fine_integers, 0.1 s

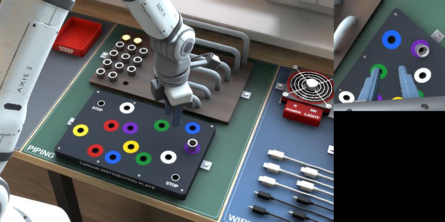R 495 -203 64, 0 0 -100, -81 -59 0, 30. Camera -251 -409 939, 64 19 -74, 27 -96 -1
49507,-20306,6438,27959,-14237,3,2963

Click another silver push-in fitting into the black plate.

52609,-15758,5814,27992,-14245,2,2964
